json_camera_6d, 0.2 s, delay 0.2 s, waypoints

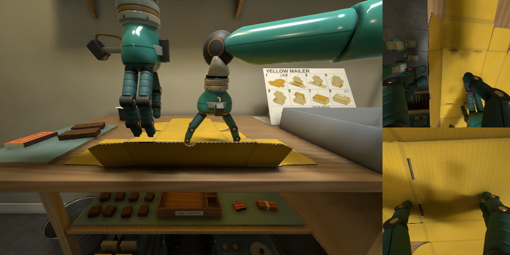R 60 43 377, -1 92 38, -100 0 -2, 126, tips 0 -76 145, 12 75 146, -12 74 147. L -80 -18 256, -2 92 40, 0 -40 92, 72, tips 0 43 146, 12 -46 147, -12 -46 147. Base. Head 0 17. Camera 168, 0 -96 -29
{"right": {"position": [0.060, 0.043, 0.377], "rotation": [0.014, 0.384, -0.923, -1.000, -0.003, -0.016], "gripper": 0.126, "thumb": [0.000, -0.076, 0.145], "index": [0.012, 0.075, 0.146], "middle": [-0.012, 0.074, 0.147]}, "left": {"position": [-0.080, -0.018, 0.256], "rotation": [-1.000, -0.014, -0.011, -0.004, -0.400, 0.917], "gripper": 0.072, "thumb": [0.000, 0.043, 0.146], "index": [0.012, -0.046, 0.147], "middle": [-0.012, -0.046, 0.147]}, "base": [0.000, 0.000, 0.000], "head": [-0.002, 0.300]}

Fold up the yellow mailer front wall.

{"right": {"position": [0.061, 0.051, 0.378], "rotation": [0.013, 0.388, -0.921, -1.000, -0.004, -0.016], "gripper": 0.118, "thumb": [0.000, -0.073, 0.146], "index": [0.012, 0.071, 0.148], "middle": [-0.012, 0.074, 0.147]}, "left": {"position": [-0.130, 0.012, 0.192], "rotation": [-0.994, -0.108, -0.034, 0.002, -0.315, 0.949], "gripper": 0.063, "thumb": [0.000, 0.041, 0.145], "index": [0.012, -0.039, 0.147], "middle": [-0.012, -0.039, 0.147]}, "base": [0.001, 0.000, 0.000], "head": [-0.001, 0.300]}
